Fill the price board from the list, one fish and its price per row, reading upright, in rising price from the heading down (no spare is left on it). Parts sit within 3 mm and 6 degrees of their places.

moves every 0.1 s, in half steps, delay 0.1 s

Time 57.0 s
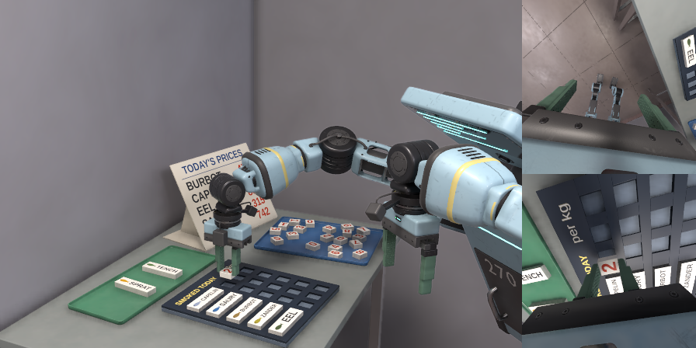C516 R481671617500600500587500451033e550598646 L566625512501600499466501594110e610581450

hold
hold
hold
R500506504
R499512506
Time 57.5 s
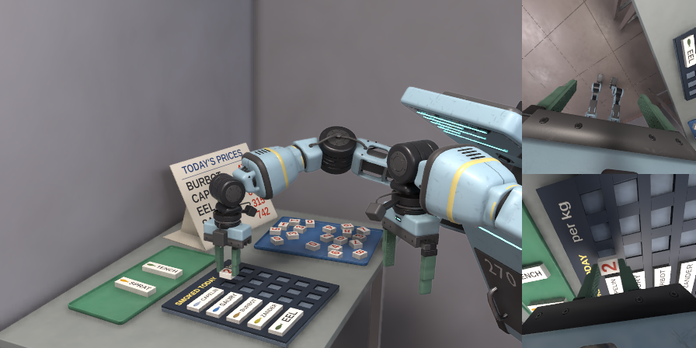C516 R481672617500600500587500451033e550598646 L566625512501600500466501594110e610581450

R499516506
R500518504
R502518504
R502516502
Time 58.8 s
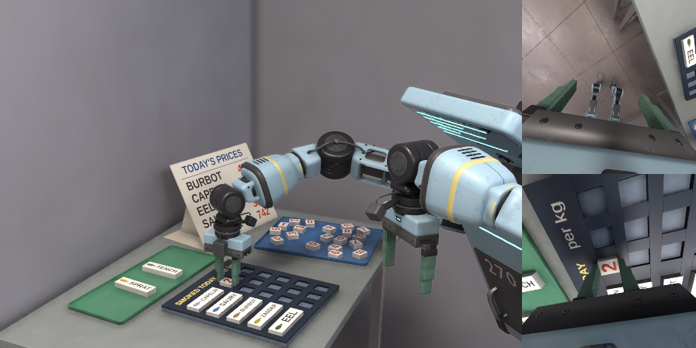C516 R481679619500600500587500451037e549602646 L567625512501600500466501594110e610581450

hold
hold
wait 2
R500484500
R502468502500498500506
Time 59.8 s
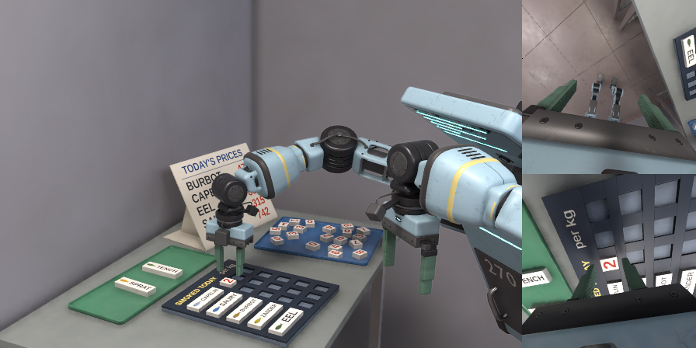C516 R484670623500600500589500455046e554597654 L566625512501600500466501594110e610581450

R548488592500478500500
R553492601500476500500
R556498605500476500500
R556500605500476500500
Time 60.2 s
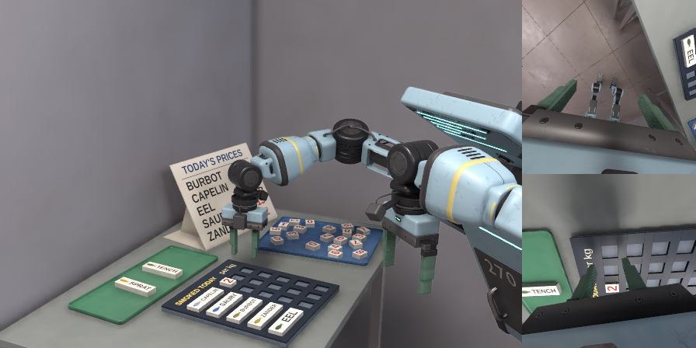C516 R495668643499600499596500470046e567599673 L567625512501600500466501594110e610581450

R554500605502476498500
R554500605502476498500
R557500603500476498500
R557500603500476500500
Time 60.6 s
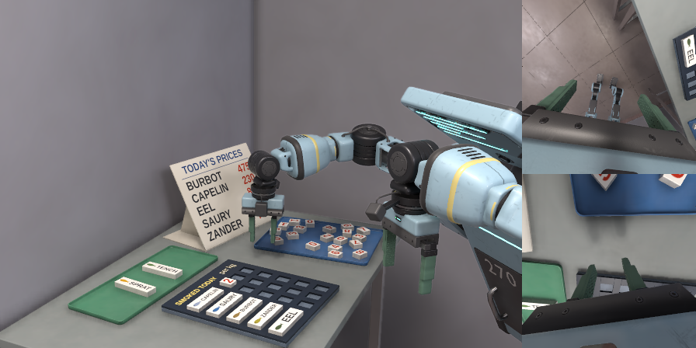C516 R507668666500600499599500489046e583608688 L566625512501600500466501594110e610581450

R554504605502476500500
R555508603502476498500
R551512597502478498500e552562520
R544516586502482500500
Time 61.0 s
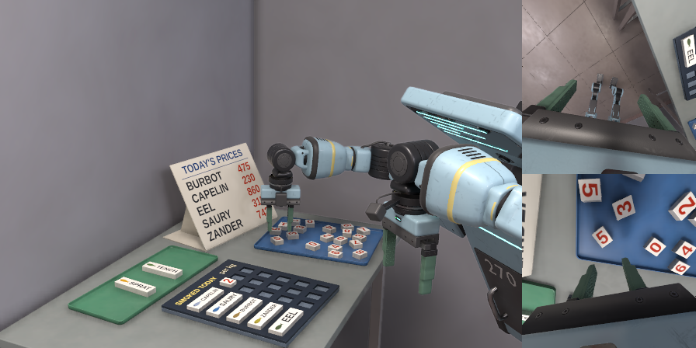C516 R517669686500600499600500505046e594621694 L567625512501600500466501594110e610581450

R536520571502486500500
R526518551500488500500
R516514532500492498500
R508510517
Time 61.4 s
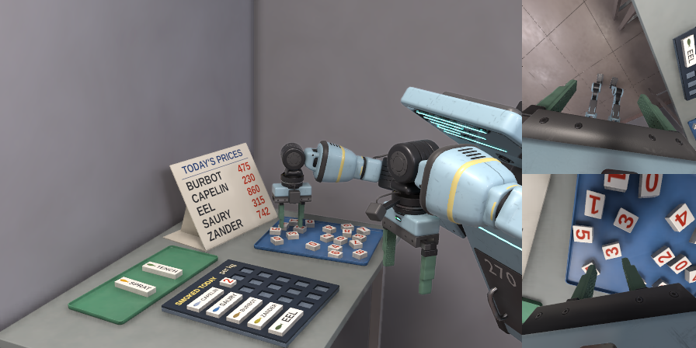C516 R526673701500600499599501517046e601630696 L567625512501600500466501594110e610581450

R503506508
hold
R500500500
hold
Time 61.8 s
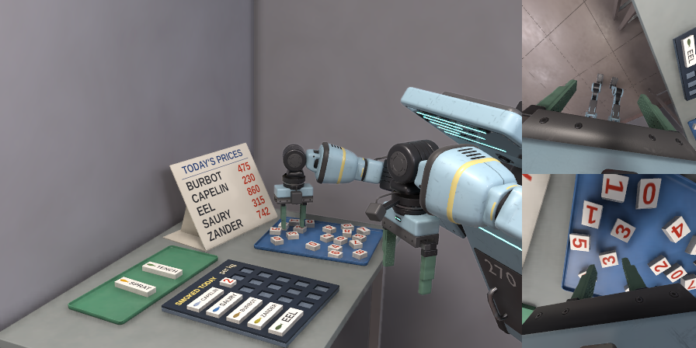C516 R527675703500600499598500518046e602630696 L566625512501600500466501594110e610581450

hold
R500512502
R500524502
R500528502
R500522502
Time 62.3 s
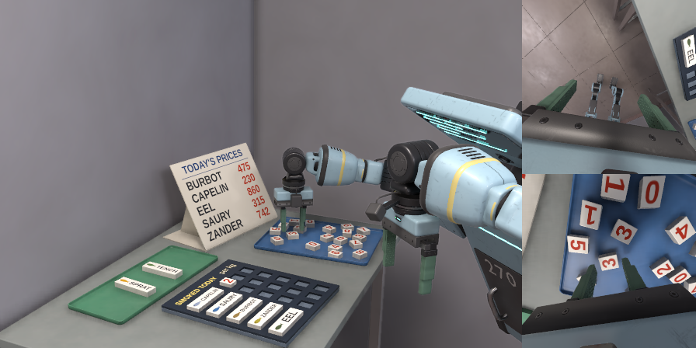C516 R527679704501600500598500518046e602631696 L566625512501600500466501594110e610581450

R500514500
R500510500
hold
hold
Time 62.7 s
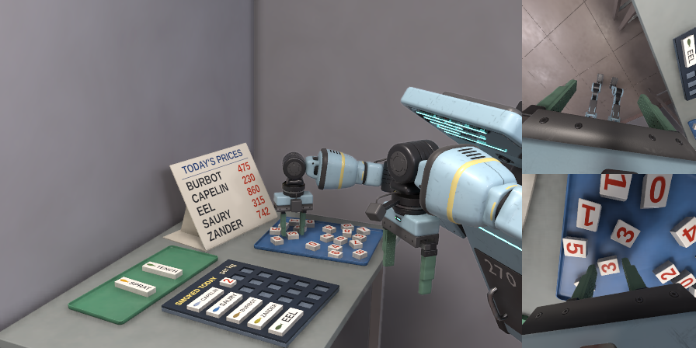C516 R527681704501600499598500518046e603631696 L567625512501600500466501594110e610581450

R500498500500500502481
hold
hold
hold
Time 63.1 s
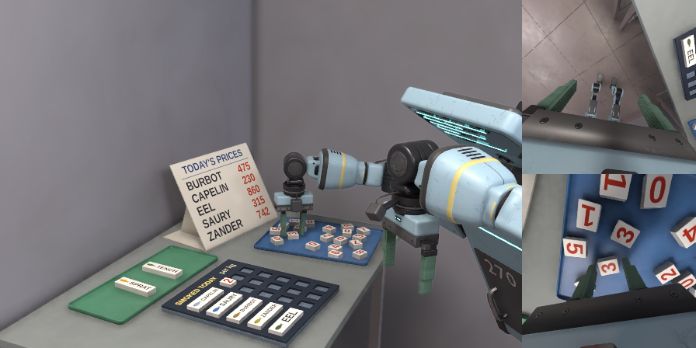C516 R527681704500600499598500518046e603632696 L567625512501600500466501594110e610581450

hold
hold
hold
hold
R500482500
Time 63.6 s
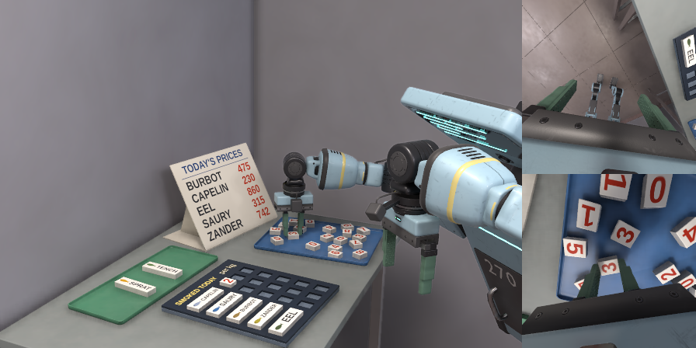C516 R527681704500600499598500518033e603632696 L566625512501600500466501594110e610581450

R498464496
R492454483500504498500
R484456468500508498500
R472466446500514500500
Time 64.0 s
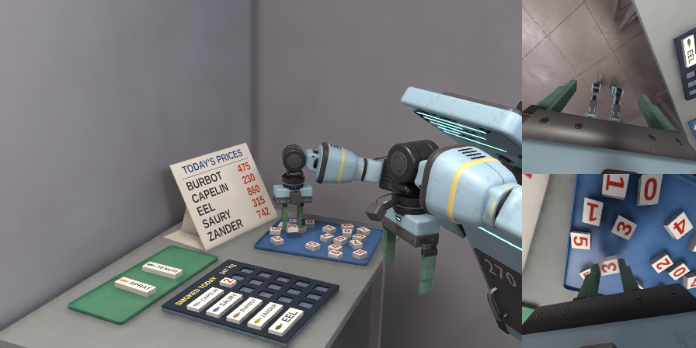C516 R525672700500600500599500515033e600629696 L567625512501600499466501594110e610581450

R460478425500520500500
R452486408500524500500
R445494397500526500500
R444498395500528500500
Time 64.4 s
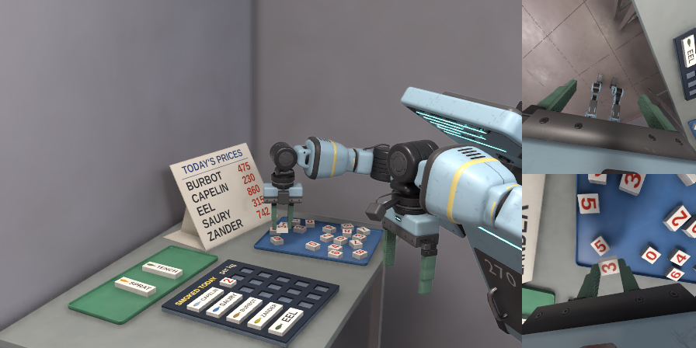C516 R515669681500600500600500498033e590616692 L567625512501600499466501594110e610581450

R444500393498528500500
R444502393498528502500
R444502393498526502500e430452442
R444504393498526500500e425464431
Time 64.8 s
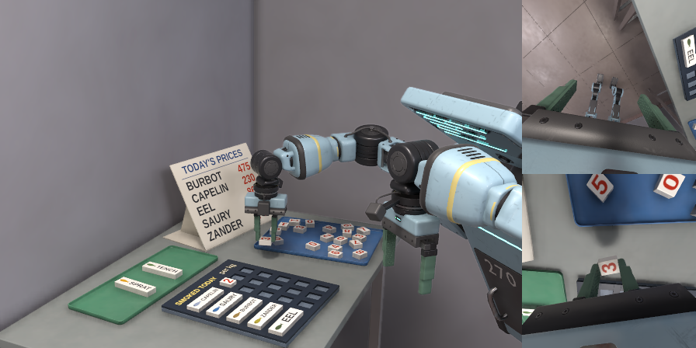C516 R503669658500600500597500477033e575602681 L567625512501600499466501594110e610581450

R444508393498528500500
R447510401500526502500
R454514414500522502500
R464516431500516500500
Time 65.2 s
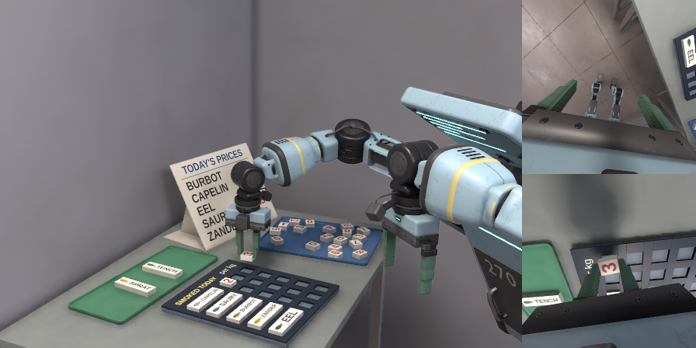C516 R491671637501600500591500459033e560597664 L566625512501600499466501594110e610581450

R474516449498512500500
R484512468498508502500
R492508483500504502500
R497504494500502500500
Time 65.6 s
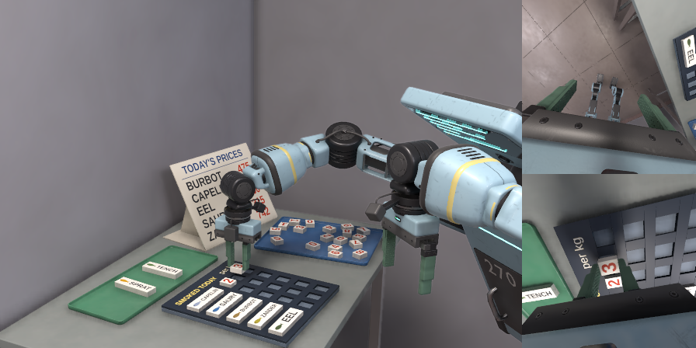C516 R487674629500600500588500453033e555598657 L566625512501600499466501594110e610581450

hold
hold
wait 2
R500508500
R498516500
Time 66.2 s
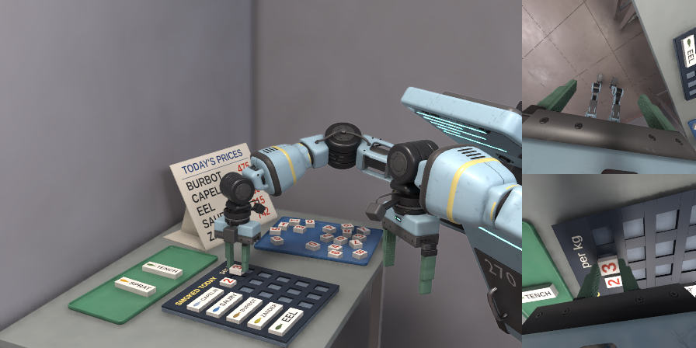C516 R487674629501600500588499453033e555598657 L567625512501600500466501594110e610581450

R498518500
R500514500
R500512500
R500510500500502500500
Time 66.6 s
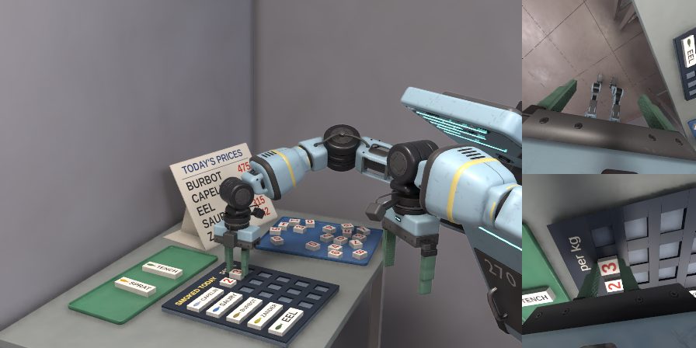C516 R487677629500600500588500452033e555599657 L567625512500600500466501594110e610581450

R500512500
hold
hold
R498496500
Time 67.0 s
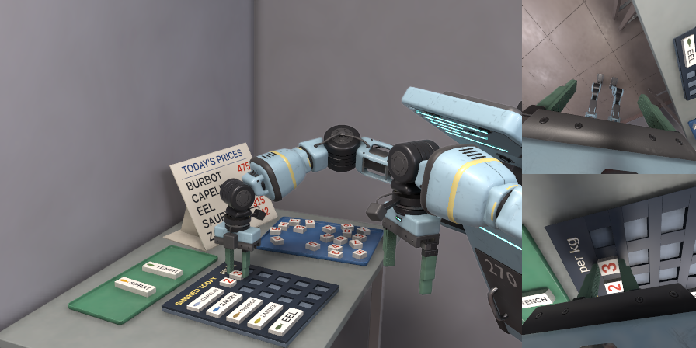C516 R487678629501600500588499452033e554600656 L566625512501600500466501594110e610581450

R500486500
R500484500
R500490500
R500496500
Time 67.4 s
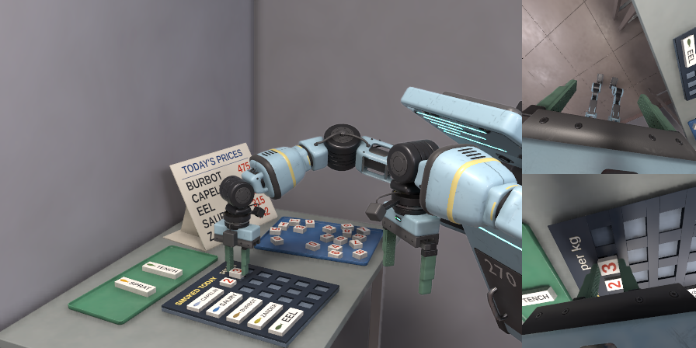C516 R487676629500600500588499452033e555599657 L567625512501600500466501594110e610581450

hold
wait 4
R502504500500498500500
R502508500
R502512500
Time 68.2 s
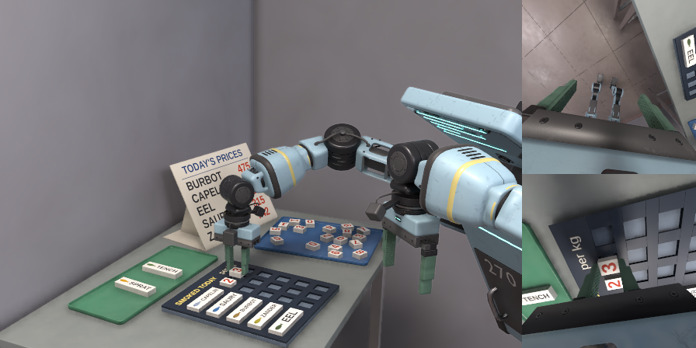C516 R487676629501600500588499453033e555599657 L566625512501600500466501594110e610581450

R500512500
R500510500
hold
hold
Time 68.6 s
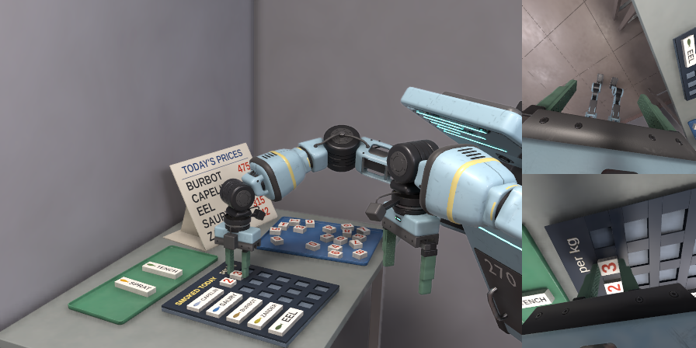C516 R487678629501600500588499453033e555600657 L566625512501600500466501594110e610581450

R500500500500500500510
R500500500500500500507
hold
hold
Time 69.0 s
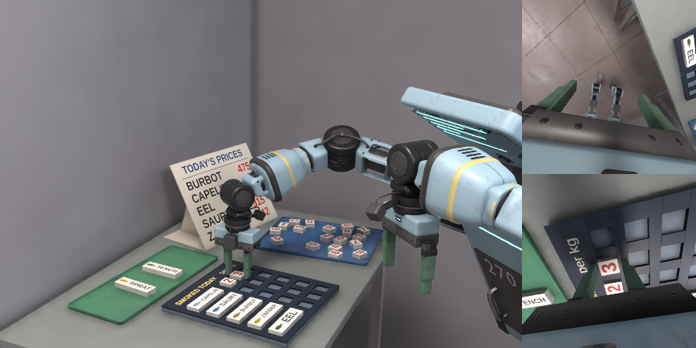C516 R487679629501600500588499452040e555600657 L566625512501600500466501594110e610581450

hold
hold
R500486500
R502470502500500500506
R513464512500502500500
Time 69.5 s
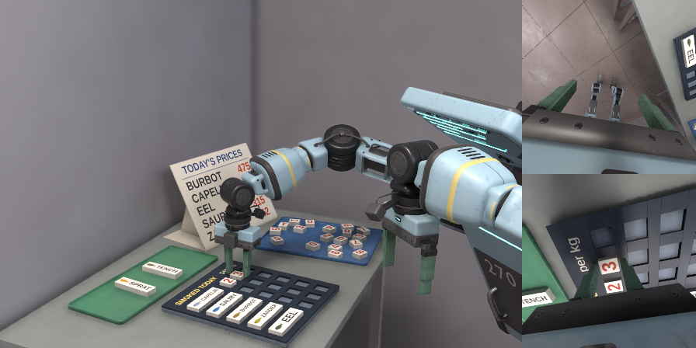C516 R487676629500600500588500453041e555599657 L566625512501600500466501594110e610581450

R527466527500504500500
R547472550500506500500
R563480568500510500500
R577488583500512500500
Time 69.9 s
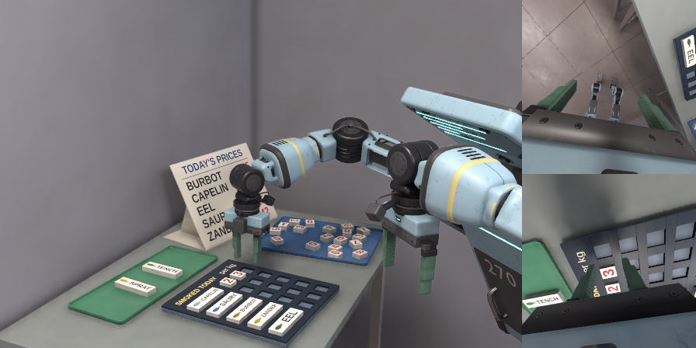C516 R497669639500600500586500448046e565596670 L566625512501600500466501594110e610581450

R586494591502512498500
R590498593502512498500
R590500593500512500500
R590506593500512500500
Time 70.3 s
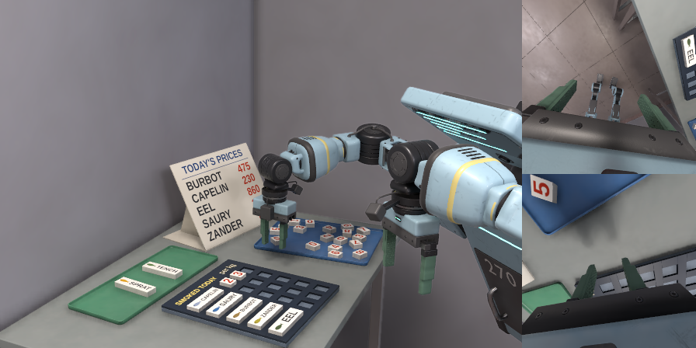C516 R516668658499600500581500441046e586610690 L566625512501600500466501594110e610581450

R588510591500512498500e592640539
R583516584500510498500e583618518
R576520577502510498500e577582509
R559520561502508498500e564542507
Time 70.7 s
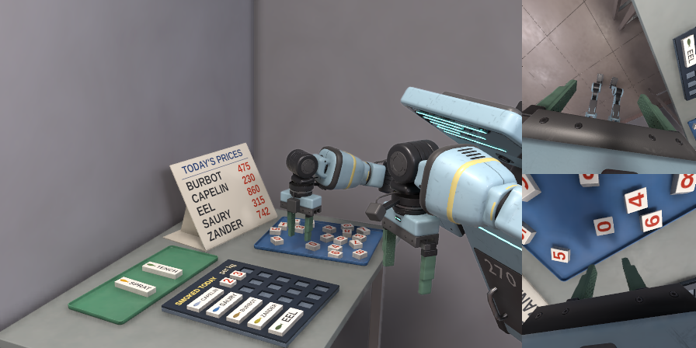C516 R534672676499600499576500435046e605636696 L566625512501600500466501594110e610581450

R545520547502506498500e549510508
R527516531e532500506
R514510518500502498500e518496504
Re508496503
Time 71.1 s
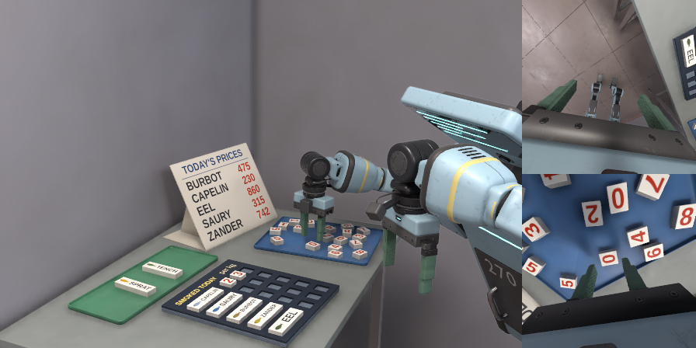C516 R541675683500600500574500432046e614638697 L567625512501600500466501594110e610581450

hold
hold
R500500500
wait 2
R500510500
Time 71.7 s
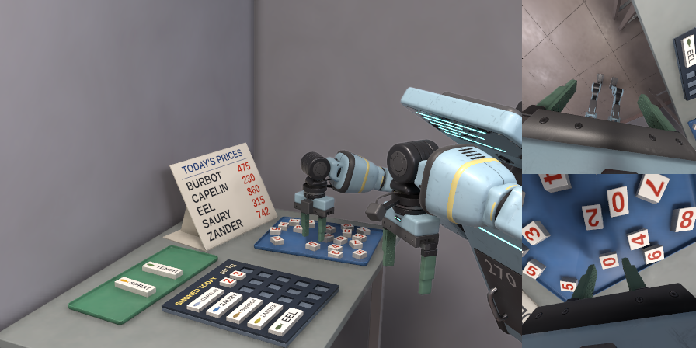C516 R541675683500600500573500432046e614638697 L566625512501600500466501594110e610581450

R500522498500502500500
R500524500
R500520500
R500514500
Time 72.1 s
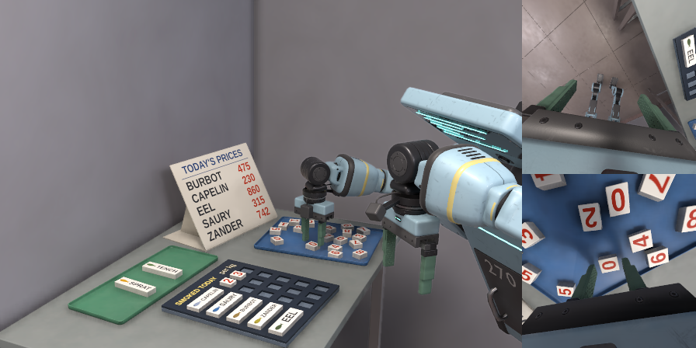C516 R541680683500600500573500431046e615638697 L566625512501600500466501594110e610581450

R500510500
hold
hold
R500500500500500500481
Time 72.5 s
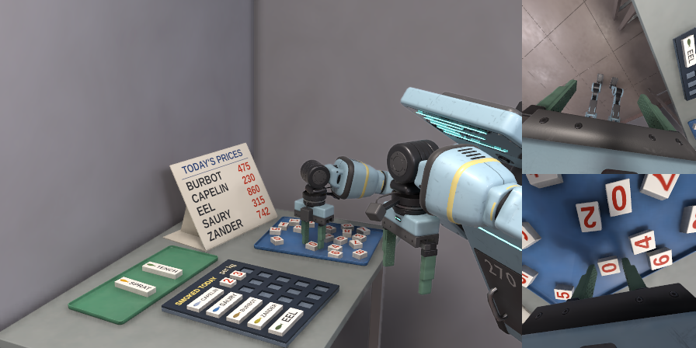C516 R541681683500600500573500431046e615639697 L566625512501600500466501594110e610581450

hold
hold
hold
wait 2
R500480500
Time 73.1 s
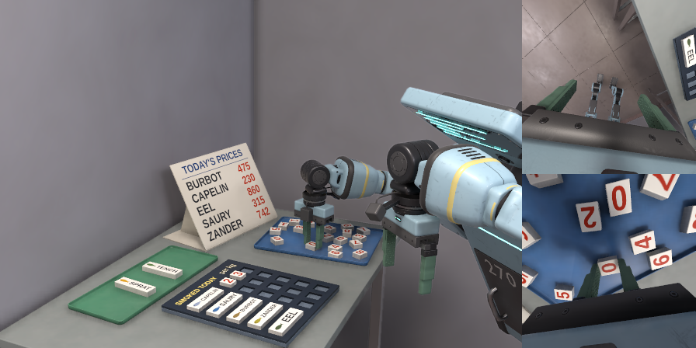C516 R541681683500600500573500431033e615639697 L566625512501600500466501594110e610581450

R498462498
R487452486500498500500
R471454472500496500500
R449464454500492500500
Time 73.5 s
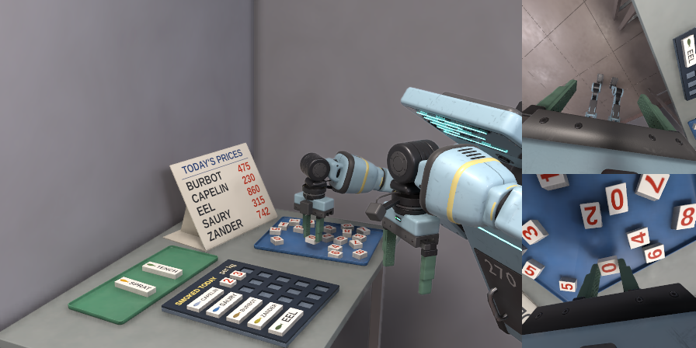C516 R540674682500600500573500432033e612637697 L567625512501600499466501594110e610581450

R431478436500490500500
R416488422500486500500
R407494415500486502500
R402500410500486502500
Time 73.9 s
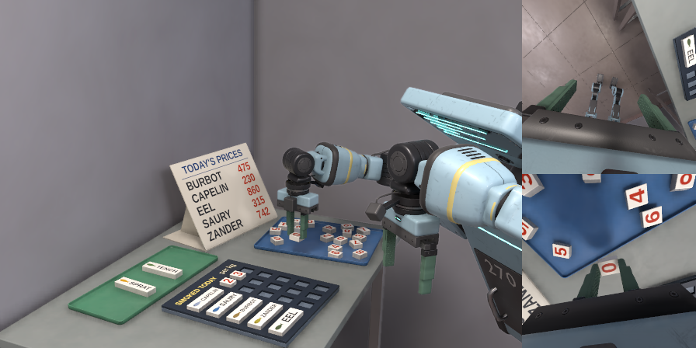C516 R523668667501600500579500439033e591617693 L566625512501600499466501594110e610581450

R404506410500486502500
R409512415500486502500e404436424
R418518424498488502500e416468426
R436522440498490502500
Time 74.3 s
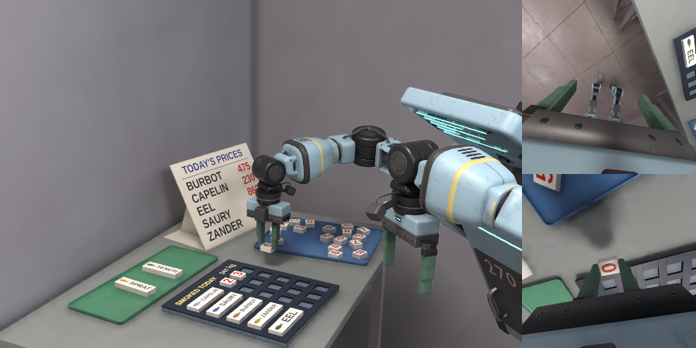C516 R503670648500600501585500447033e570602677 L566625512501600499466501594110e610581450

R453520454500492502500
R469516472500494502500
R484510484
R493506493
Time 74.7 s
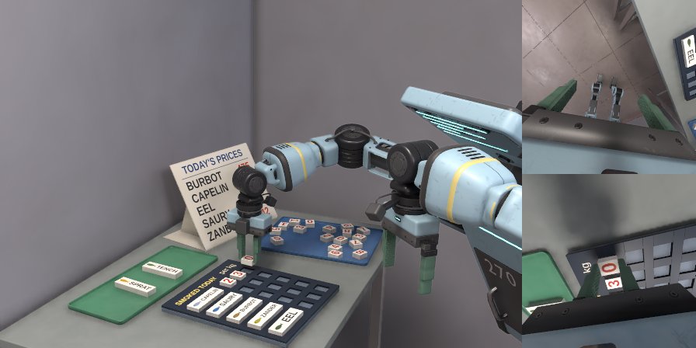C516 R494674640500600501587501452033e562601669 L566625512501600499466501594110e610581450

hold
hold
hold
hold
R500510502
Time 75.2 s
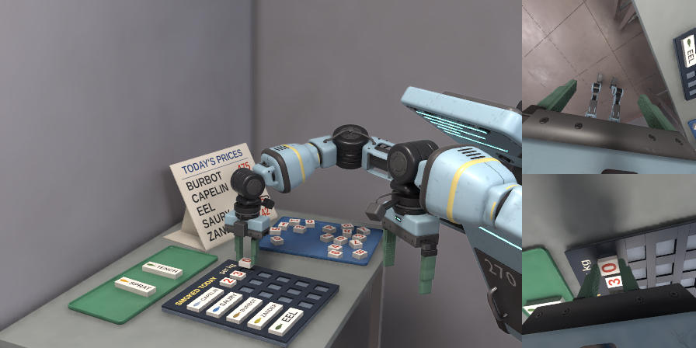C516 R493674639499600500588501452033e562601668 L566625512501600500466501594110e610581450

R500520502500498500500
R502520502
R500514500
R500510500
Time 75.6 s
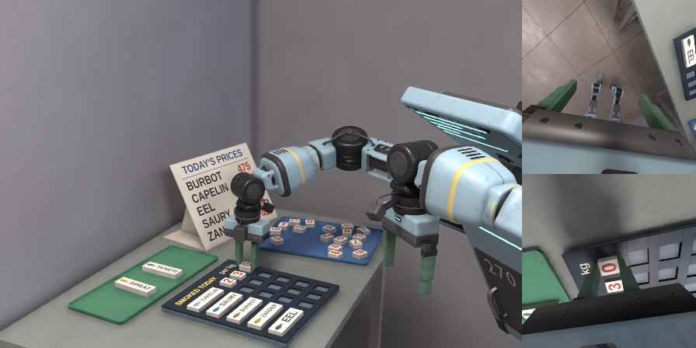C516 R493677640499600500588501452033e562602668 L566625512501600500466501594110e610581450

R500510500
R500506500
hold
hold
R500502500500500500510
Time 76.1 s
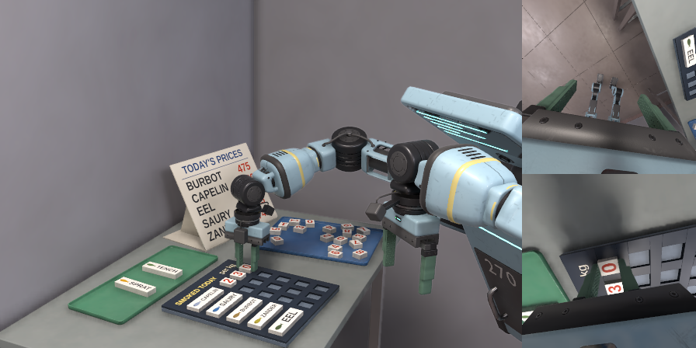C516 R493679640499600500588501452033e561603668 L567625512501600500466501594110e610581450

R500502500500500500507
hold
hold
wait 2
R500484500
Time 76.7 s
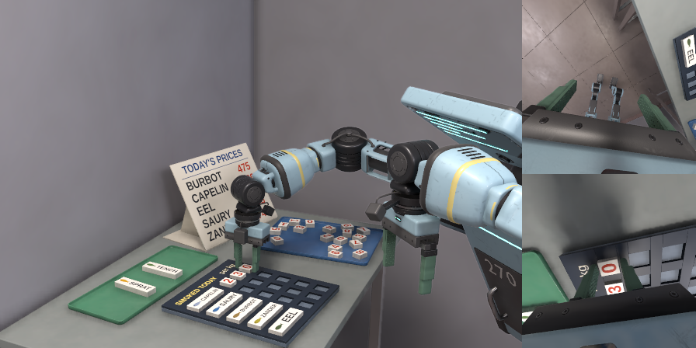C516 R493679640499600500588501452040e561603668 L567625512501600500466501594110e610581450

R502468502500500500506
R508458515
R516460534
R530470558
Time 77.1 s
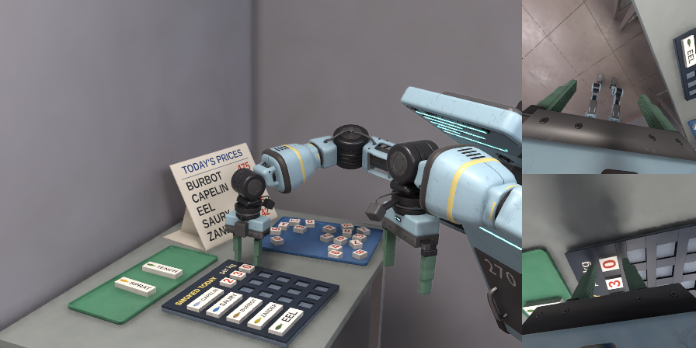C516 R494673641499600500588501452046e563601670 L566625512501600500466501594110e610581450

R541480579
R549488596
R554494607500500498500
R556498611
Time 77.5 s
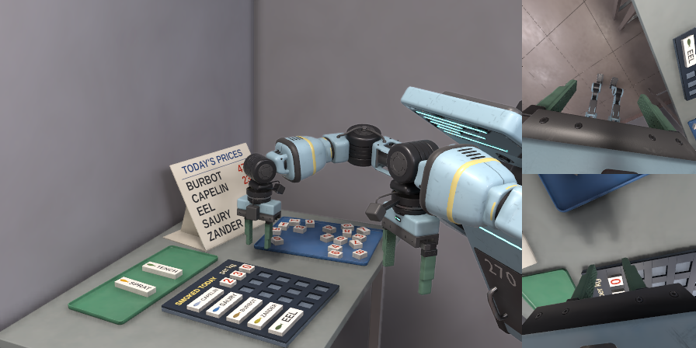C516 R504668660499600500588501452046e579606685 L566625512501600500466501594110e610581450

R556500609
R556500609
R556500611
R556504611
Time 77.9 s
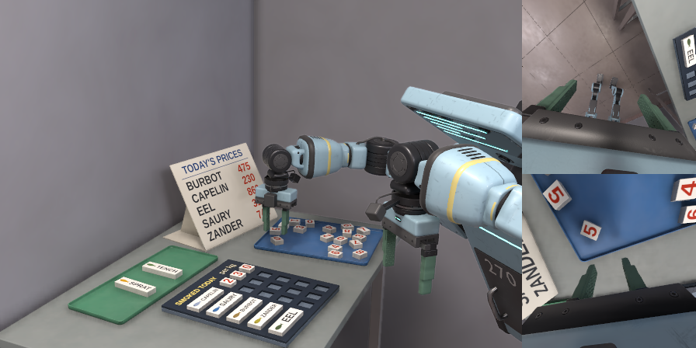C516 R516668684500600500588500453046e594620694 L567625512501600500466501594110e610581450

R556508609e551548516
R553512603
R546516592
R536518573
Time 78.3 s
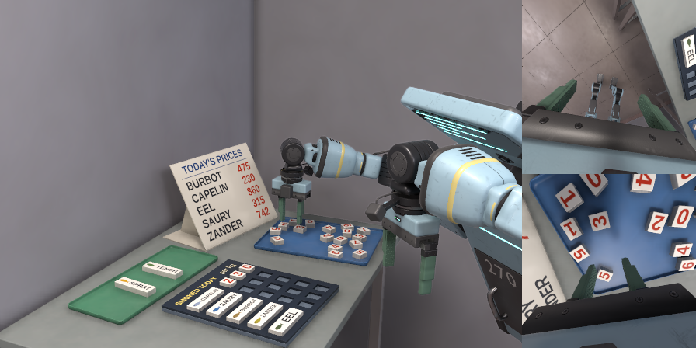C516 R528670706500600499588500452046e603629696 L567625512501600500466501594110e610581450

R526518555
R516514536
R510510519
R503504506500500500500
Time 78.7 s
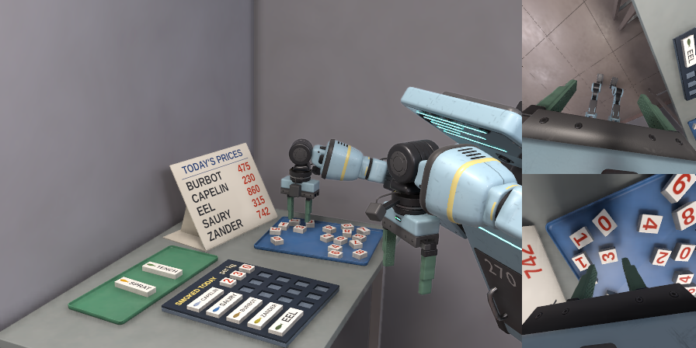C516 R533674717500600500588500452046e606632697 L566625512501600500466501594110e610581450

R500502502
hold
hold
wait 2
R500512500
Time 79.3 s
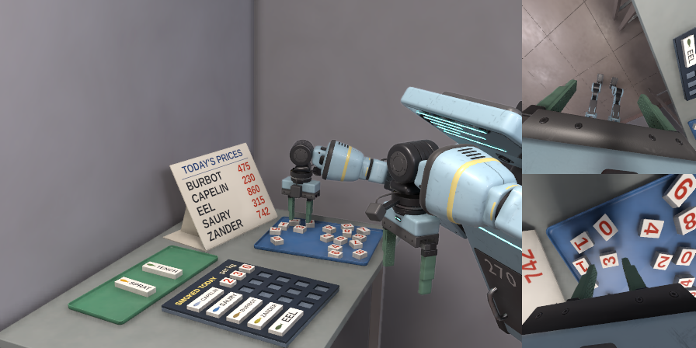C516 R533674717500600500588500453046e606632697 L566625512501600500466501594110e610581450

R500524498
R500528498
R500524500
R500516500
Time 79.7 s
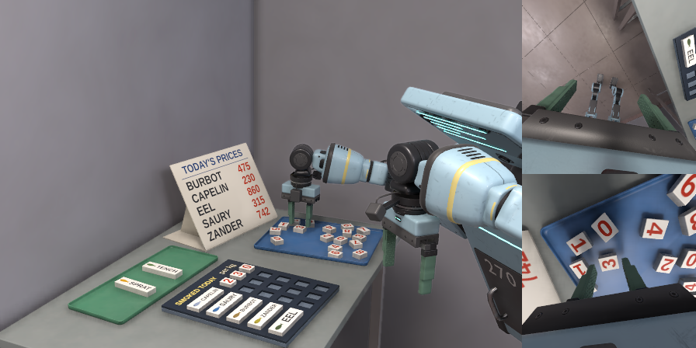C516 R533679717500600500588500453046e607633697 L566625512501600500466501594110e610581450

R500508500
R500504500
hold
hold
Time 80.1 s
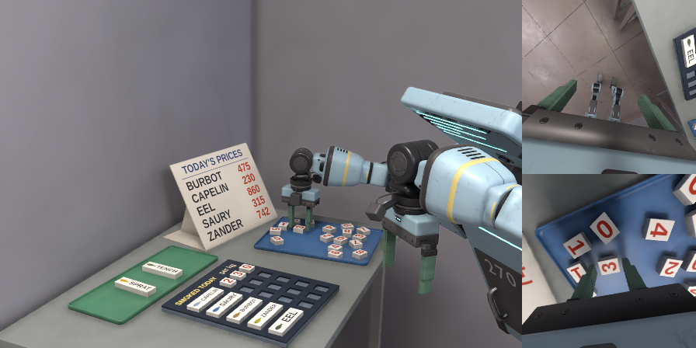C516 R533681717500600500588500453046e607633697 L566625512501600500466501594110e610581450

R500500500500500500481
hold
hold
hold
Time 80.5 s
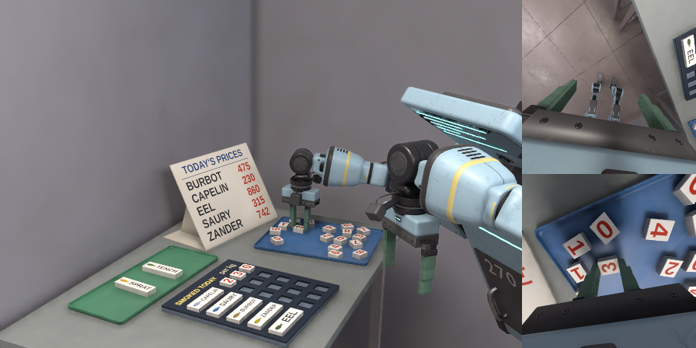C516 R533681717500600500588500453033e607633697 L566625512501600500466501594110e610581450

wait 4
R500482500
R498464498
R494454483
R488456466
